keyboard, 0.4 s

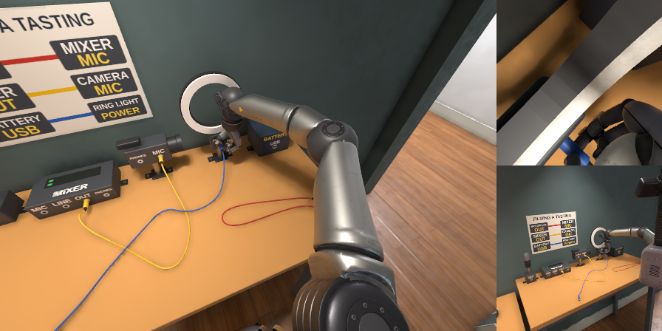R -98 475 534, -69 72 -13, 68 69 24, 0, tips 15 29 90, 16 47 91, 5 38 53, -9 37 47. Base. Head -38 46. Camera 549, 0 72 70, 100 0 0

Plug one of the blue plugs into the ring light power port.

> a1 w1 x1
